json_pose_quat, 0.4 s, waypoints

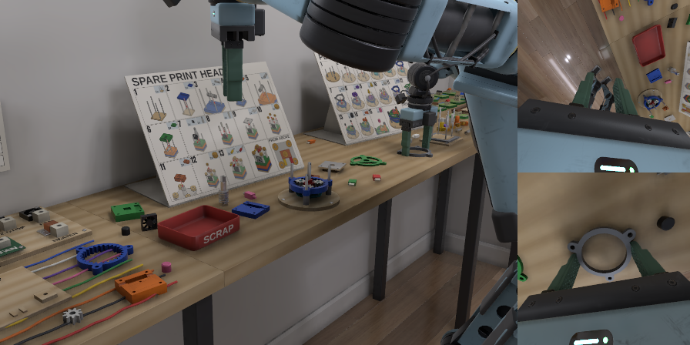R 254 -497 12, 1 0 -100, -47 -88 0, 82. L 405 369 301, 0 0 -100, 57 -82 0, 33. Base. Camera 46 1086 429, 39 -87 -30, -91 -40 0
{"right": {"position": [0.254, -0.497, 0.012], "rotation": [0.000, 0.971, -0.240, 0.003], "gripper": 0.082}, "left": {"position": [0.405, 0.369, 0.301], "rotation": [0.001, 0.955, 0.296, 0.002], "gripper": 0.033}, "base": [0.000, 0.000, 0.000]}

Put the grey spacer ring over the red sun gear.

{"right": {"position": [0.255, -0.496, 0.031], "rotation": [-0.004, 0.970, -0.242, 0.005], "gripper": 0.072}}
